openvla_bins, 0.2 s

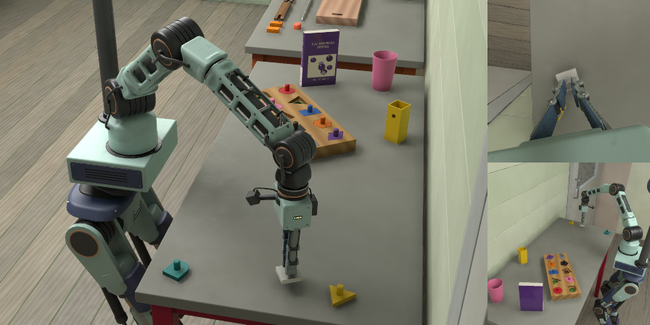R 100 218 1540, 0 86 51, -18 -50 84, 14. Base. Camera 1949, 1 -86 -52

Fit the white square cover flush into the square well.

128 96 130 128 127 127 20 128 128 128
